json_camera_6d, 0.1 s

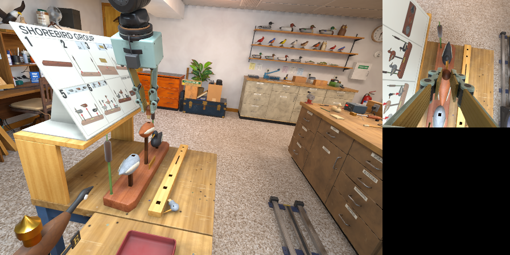R -154 -79 676, -3 73 69, 98 14 -11, 21. Camera 1254, 9 -92 -37
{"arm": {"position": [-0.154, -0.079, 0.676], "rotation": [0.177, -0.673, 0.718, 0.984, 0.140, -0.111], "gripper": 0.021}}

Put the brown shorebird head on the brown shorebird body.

{"arm": {"position": [-0.156, -0.068, 0.684], "rotation": [0.169, -0.666, 0.726, 0.985, 0.137, -0.102], "gripper": 0.000}}
